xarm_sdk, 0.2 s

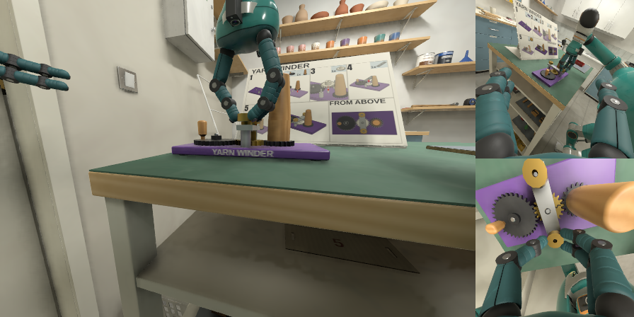R 432 3 70, 0 -1 -100, -39 -92 0, 18, tips 0 -19 145, 12 16 146, -12 16 146. L 407 315 156, 33 -94 -7, -88 -33 33, 126, tips 0 75 145, 12 -74 147, -12 -74 147. Base. Camera 182 4 43, 98 4 -18, 4 -100 0
right.set_servo_cartesian([432.4, 2.7, 70.1, 179.7, -0.2, -22.7])
right.set_gripper_position(120)
right.move_thumb(0.0, -18.9, 145.0)
right.move_index(11.5, 16.0, 145.7)
right.move_middle(-11.5, 16.1, 145.8)
left.set_servo_cartesian([407.2, 315.0, 155.9, 101.8, -70.2, 8.1])
left.set_gripper_position(850)
left.move_thumb(0.0, 75.1, 145.4)
left.move_index(11.5, -74.1, 146.5)
left.move_middle(-11.5, -74.1, 146.5)
base.move(0.0, 0.0, 0.0)

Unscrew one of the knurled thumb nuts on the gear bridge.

right.set_servo_cartesian([432.4, 2.7, 71.1, 179.7, -0.2, -17.7])
right.set_gripper_position(140)
right.move_thumb(0.0, -20.9, 145.0)
right.move_index(11.5, 18.0, 145.7)
right.move_middle(-11.5, 18.1, 145.8)
left.set_servo_cartesian([407.0, 314.9, 156.2, 101.8, -70.2, 8.1])
base.move(-0.2, 0.0, 0.0)
